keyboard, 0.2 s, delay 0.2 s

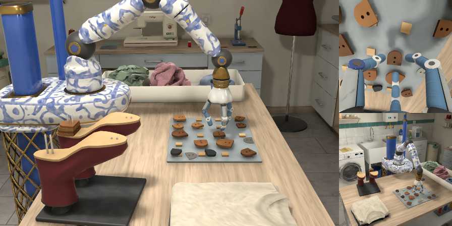R 178 576 1385, -1 100 1, 94 1 -34, 51, tips 0 -34 146, 29 17 146, -29 17 147. Base. Camera 637, -1 36 93, 100 2 0

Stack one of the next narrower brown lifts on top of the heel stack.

> a1 f14 s2 k1
